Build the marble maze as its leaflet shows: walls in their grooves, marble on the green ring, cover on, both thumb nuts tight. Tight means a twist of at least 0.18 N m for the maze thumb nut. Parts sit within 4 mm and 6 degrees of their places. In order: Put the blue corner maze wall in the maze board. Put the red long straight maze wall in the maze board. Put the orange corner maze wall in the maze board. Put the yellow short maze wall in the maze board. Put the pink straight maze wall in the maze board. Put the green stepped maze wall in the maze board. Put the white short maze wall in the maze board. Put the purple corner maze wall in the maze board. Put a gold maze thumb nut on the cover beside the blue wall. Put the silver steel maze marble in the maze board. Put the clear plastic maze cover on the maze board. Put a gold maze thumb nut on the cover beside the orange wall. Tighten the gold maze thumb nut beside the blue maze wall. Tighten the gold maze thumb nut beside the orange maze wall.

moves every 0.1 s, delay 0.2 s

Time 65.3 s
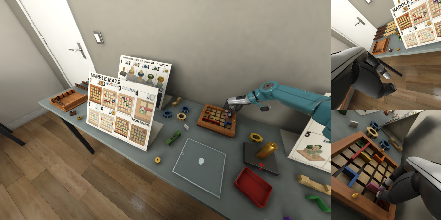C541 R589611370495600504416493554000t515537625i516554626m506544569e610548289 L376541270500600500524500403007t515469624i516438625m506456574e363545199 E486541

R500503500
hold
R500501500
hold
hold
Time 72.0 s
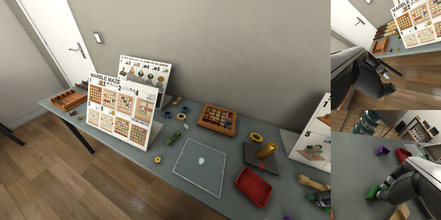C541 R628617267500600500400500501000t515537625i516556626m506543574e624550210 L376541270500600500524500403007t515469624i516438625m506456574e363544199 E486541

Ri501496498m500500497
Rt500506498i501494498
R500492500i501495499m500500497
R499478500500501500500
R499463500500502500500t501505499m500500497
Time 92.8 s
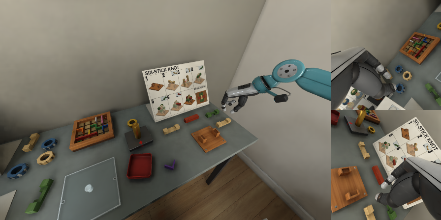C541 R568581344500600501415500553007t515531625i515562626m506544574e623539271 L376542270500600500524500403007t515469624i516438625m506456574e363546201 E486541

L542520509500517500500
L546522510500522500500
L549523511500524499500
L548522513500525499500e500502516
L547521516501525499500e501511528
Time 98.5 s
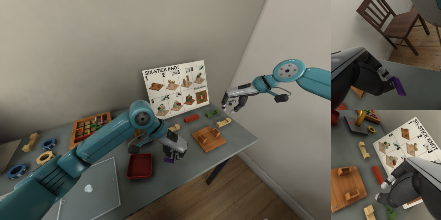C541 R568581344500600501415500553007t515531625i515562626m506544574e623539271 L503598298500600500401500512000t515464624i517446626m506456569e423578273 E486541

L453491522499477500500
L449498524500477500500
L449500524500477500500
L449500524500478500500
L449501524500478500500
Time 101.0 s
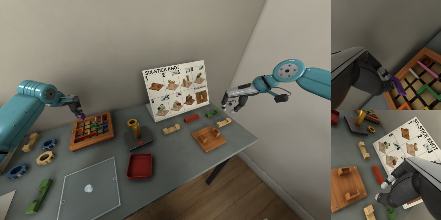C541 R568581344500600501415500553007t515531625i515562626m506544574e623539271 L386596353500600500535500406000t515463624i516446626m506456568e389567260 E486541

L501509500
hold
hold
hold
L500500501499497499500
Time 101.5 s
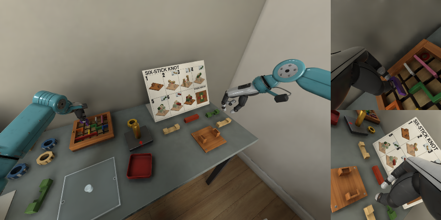C541 R568581344500600501415500553007t515531625i515562626m506544574e623539271 L386607354500600500543500410000t515463624i516446626m506456568e391571260 E486541

L500501501499495499500
L500502501499497499500
hold
L501503500
L501505500
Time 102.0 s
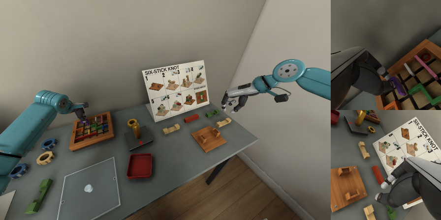C541 R568581344500600500415500553007t515531625i515562626m506544574e623539271 L386608354502600499547498412000t515463624i516446626m506456568e392571261 E486541

L501506500
L500506501
L500506501
L501506500
L501505500
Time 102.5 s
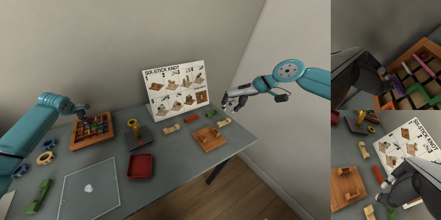C541 R568581344500600501415500553007t515531625i515562626m506544574e623539271 L386610354502600499547498412000t515463624i516446626m506456568e393572261 E486541

L500504500
L500503500
L500503500
L500503500
L500503500
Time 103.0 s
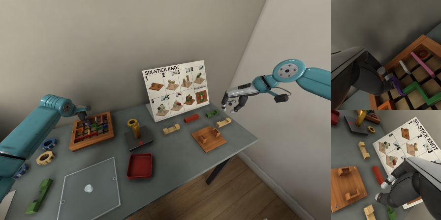C541 R568581344500600501415500553007t515531625i515562626m506544574e623539271 L386612354502600499547498412000t515463624i516446626m506456568e393573261 E486541

hold
hold
hold
L500497500
L500493500
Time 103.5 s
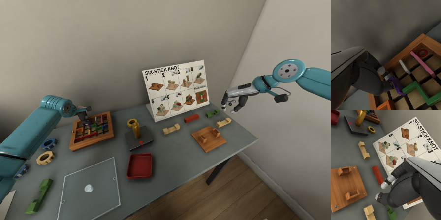C541 R568581344500600501415500553007t515531625i515562626m506544574e623539271 L386613354502600499547498412000t515463624i516446626m506456568e393573261 E486541

hold
hold
L500499500
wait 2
L499500499501500503500
L499500499503501506500
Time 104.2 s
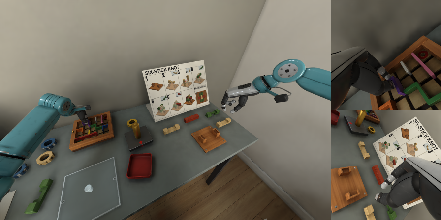C541 R568581344500600501415500553007t515531625i515562626m506544574e623539271 L386611354502600499547498412000t515463624i516446626m506456568e393572261 E486541

L499501499
L500502500
L501502500
L502502500
L501502500
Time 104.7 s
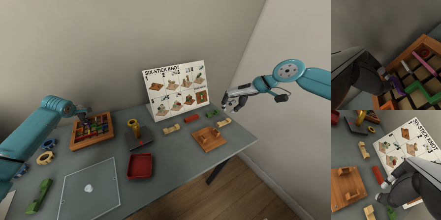C541 R568581344500600501415500553007t515531625i515562626m506544574e623539271 L386611354496600501546503411000t515463624i516446626m506456568e392574259 E486541

L501502501
L500502500
hold
hold
hold
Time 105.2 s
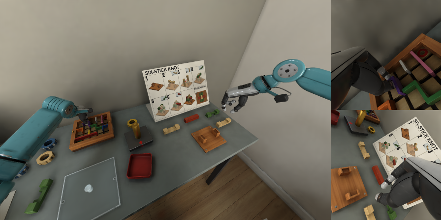C541 R568581344500600500415500553007t515531625i515562626m506544574e623539271 L386612354496600501546503411000t515463624i516446626m506456568e393574259 E486541

L500501500
L500503500
hold
hold
hold
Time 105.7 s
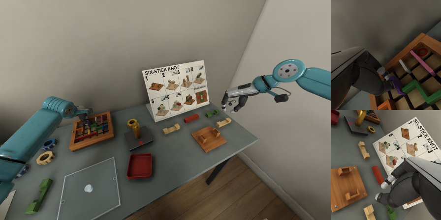C541 R568581344500600501415500553007t515531625i515562626m506544574e623539271 L386613354496600501546503411000t515463624i516446626m506456568e393574259 E486541

Lt500498499i500502499
Lt499500500i500501500
Lt500501500i500499500
Lt500502500i500498500
Lt501502500i500497500
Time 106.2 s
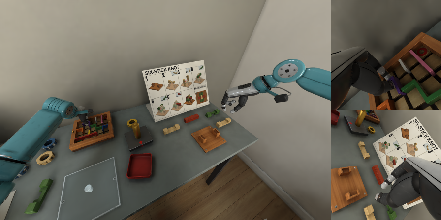C541 R568581344500600501415500553007t515531625i515562626m506544574e623539271 L386613354496600501546503411000t515464624i516445626m506456568e393574259 E486541

L500498500t500503500i499497500
L500490500t500504500i499494500m500500502
L500481500
L500477500m500500502
L500479501m500500502
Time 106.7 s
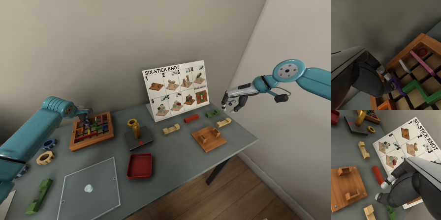C541 R568581344500600500415500553007t515531625i515562626m506544574e623539271 L386612354496600501546503411003t515467624i516442625m506456569e392574259 E486541

L500488500m500500502
L500495500m500500502
Lm500500502
hold
hold
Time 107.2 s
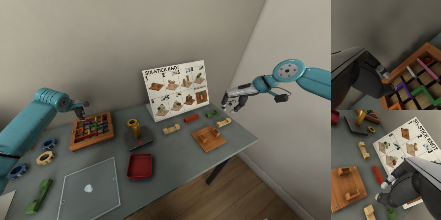C541 R568581344500600501415500553007t515531625i515562626m506544574e623539271 L386604354496600501546503411007t515469624i515438626m507456572e391571260 E486541

Lm500500501e495493499
Le490486498
Le487482498
L500500500e488481499
Le489481499
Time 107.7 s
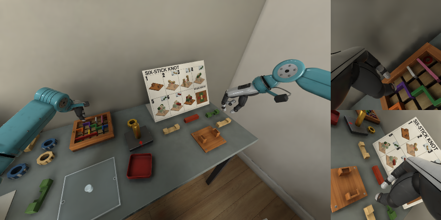C541 R568581344500600501415500553007t515531625i515562626m506544574e623539271 L386604354496600501546503411007t515469624i515438626m507456574e389568260 E486541

Le491480499
Le492480500
Le494480500
Le495480501
Le496480501
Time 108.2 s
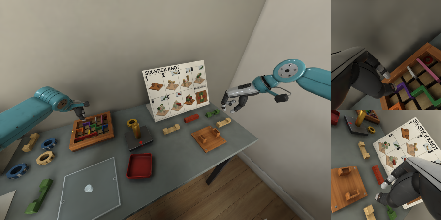C541 R568581344500600501415500553007t515531625i515562626m506544574e623538271 L386603354496600501546503411007t515469624i515438626m507456574e384558260 E486541

hold
hold
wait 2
Rt500499500i500502500m500500501
Rt500490502i500513502m499500511
Rt500475502i502526502m498514534
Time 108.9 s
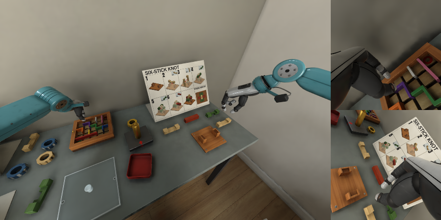C541 R568581344500600500415500553007t515531625i515562626m506544574e623539271 L386603354496600501546503411007t515469624i515438626m507456574e383551260 E486541

Rt500465500i504531500m498542547
Rt500468497i507529497m500554538
Rt500478496i506520496m502544517
Ri505511497m502528502
hold
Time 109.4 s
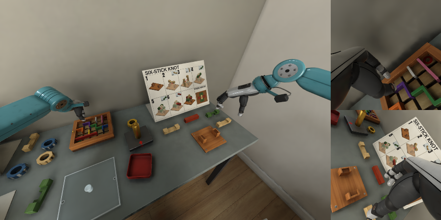C541 R568581344500600501415500553083t515495625i521599626m505587625e623539271 L386603354496600501546503411007t515469624i515438626m507456574e383551260 E486541

Rm500507500
hold
R494500496500499500500t500505501i500495500m500492500 L504494498t500505500i500494500
R485500490500496500500t500511501i500490500m500488500 L511482496
R474500483500493500500t500513501i500491500m500488500 L519470492e496485498
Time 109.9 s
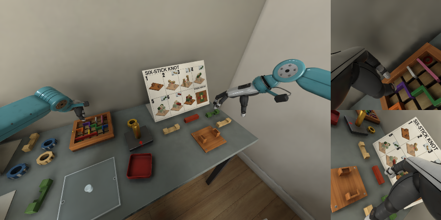C541 R568581344500600501415500553096t515488623i524603625m506606625e623539271 L386603354496600501546503411007t515469624i515438626m507456574e383551260 E486541

R466500477500491500500t500513500m500488500 L526463488e495481497
R461500473500489500500t500512500i500493499m500488500 L530463482
R459500472500489500500t500513500i500490500m500488500 L531467474499501500500
R458500472499489500500t500513500i500490500m500488500 L530473469499506500500
R458500472499489501500t500511500i500489500m500489500 L527481467499515500500
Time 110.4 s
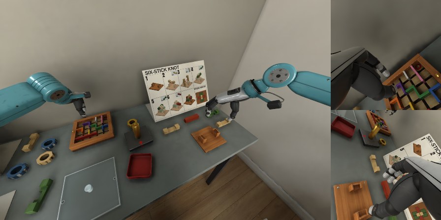C541 R551581333500600501408500540066t515507624i524589626m506586625e622539272 L398587347496600502546503411015t515474624i515432626m507456574e380544258 E486541

R459500472499489501500t500508500i500489500m500495500 L525488464499522499500
R460500473500489500500t500502500i500495500m500496500 L526492459499527499500e481496470
R464500476500490500500t500502500i500496500 L527495454499530499500e481496466
R469500479500491500500i500498499m500497499 L528497452498531499500
R474500483499493501500t500501500i500498500m500499500e488497516 L528498452498531498500
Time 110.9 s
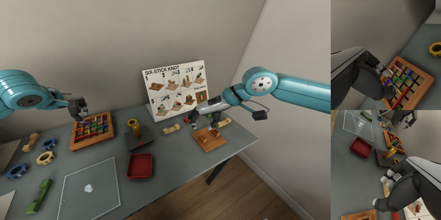C541 R530581318500600500402500521040t515519624i524575626m506574625e617539281 L413579328497600503513503401015t515474624i515432626m507456574e372541247 E486541

R480500487499495501500t500502500i500498500m500499500 L527498452498531498500
R487499491500497500500t500501500i501500500m500500501 L527497452499531499500
R494499495i501500500 L527497453499531499500
Ri500501500 L525497456498528499500
L522498462498525499500
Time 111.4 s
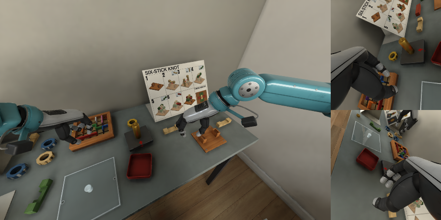C541 R519581311500600500401500511036t515521624i524572625m506573626e611538289 L427577302499600502459502409015t515474624i515432626m507456574e366540231 E486541

R500501501 L519499469499520499500e498496490
L515499475499514499500
L509499484499508499500
L504500493499504500500
hold
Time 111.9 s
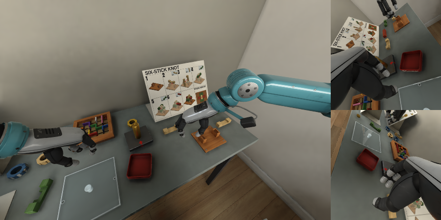C541 R519581311500600500401500511037t515521624i524573625m506573626e611538289 L437576285500600501429501429015t515474624i515432626m507456574e364539224 E486541

hold
hold
B499502501
B497508501
B495517502
B492527504
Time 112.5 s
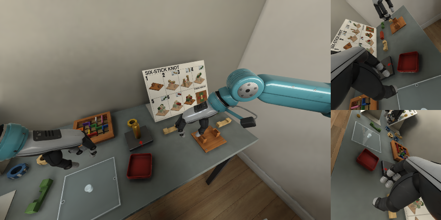C541 R519581311500600500401500511037t515521624i524573625m506573626e611538289 L438576284500600500428500431015t515474624i515432626m507456574e363539224 E486541

R498499499500499500500 B489535505
R499499499 B486543506
B484549507
B482554508
B481558508
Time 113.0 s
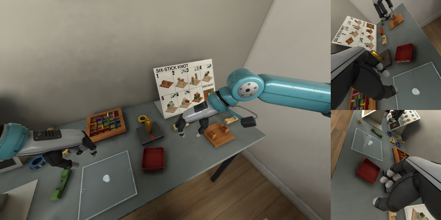C541 R519581311500600500401500510037t515521624i524573625m506573626e611538289 L438576284500600500428500431015t515474624i515432626m507456574e363539224 E486541

B480562508
B480564509
B479564509
B479564509
B480562509
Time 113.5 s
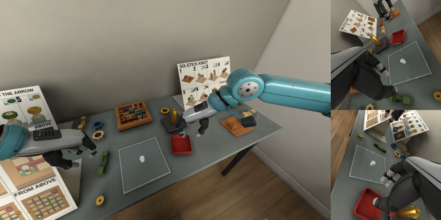C541 R519581311500600500401500510037t515521624i524573625m506573626e611538289 L438576284500600500428500431015t515474624i515432626m507456574e364539224 E486541

B481558509
B483554508
B485549507
B487542506
B489534505
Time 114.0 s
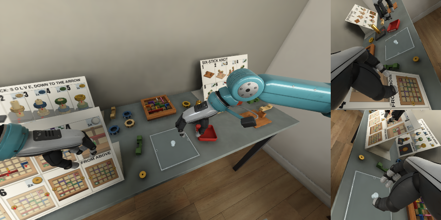C541 R519581311500600500401500510037t515521624i524573625m506573626e609538288 L438576284500600500428500431015t515474624i515432626m507456574e361539222 E486541

B491526503
B494518502
B497509501
B499505501
B498509501
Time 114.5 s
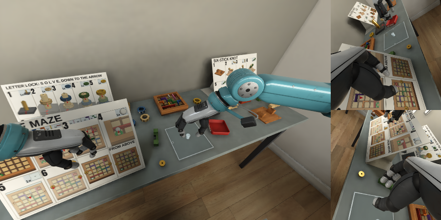C541 R519581311500600500401500510037t515521624i524573625m506573626e611538290 L438576284500600500428500431015t515474624i515432626m507456574e364539224 E486541

B496518503
B494529504
B492538505
B490545506
B489551507
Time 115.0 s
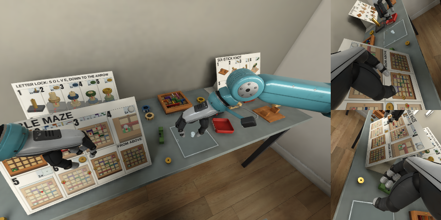C541 R519581311500600500401500510037t515521624i524573625m506573626e611538289 L438576284500600500428500431015t515474624i515432626m507456574e363539224 E486541

B488557508
B487561509
B486564509
B485565509
B485565509
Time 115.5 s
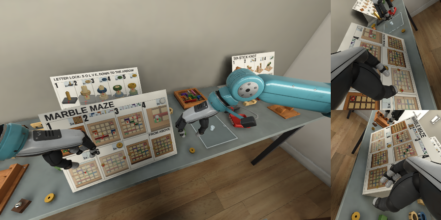C541 R519581311500600500401500510037t515521624i524573625m506573626e611538289 L438576284500600500428500431015t515474624i515432626m507456574e364539224 E486541

B486564509
B487562508
B488559508
B489553508
B490547507
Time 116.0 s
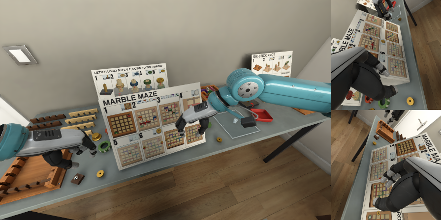C541 R519581311500600500401500510037t515521624i524573625m506573626e611538289 L438576284500600500428500431015t515474624i515432626m507456574e364539224 E486541

B491540505
B493532504
B495523503
B497514502
hold
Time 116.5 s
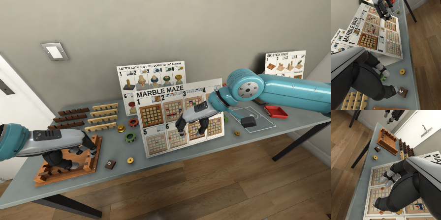C541 R519581311500600500401500510037t515521624i524573625m506573626e611538290 L438576284500600500428500431015t515474624i515432626m507456574e364539224 E486541

hold
R499501500 B500500500
R487505499
R473510497500499500500
R461516497500497500500
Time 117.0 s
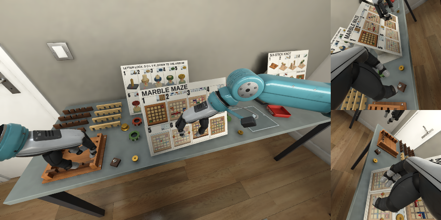C541 R518581311500600500401500510037t515521624i524573625m506573626e611538289 L438576284500600500428500431015t515474624i515432626m507456574e363539224 E486541

R455519497500496500500
R450520496500495500500
R449520495500494500500e452507528
R448520495501494501500
R449520496501495501500
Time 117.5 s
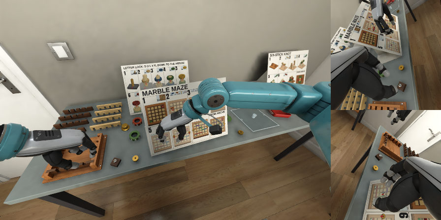C541 R499589309501600499400501505037t515521624i524573625m506573626e594542303 L438576284500600500428500431015t515474624i515432626m507456574e364539224 E486541

R450521496500495501500
R452520496500495501500
R459521496501495501500e458511506
R468522497501496501500
R481523499
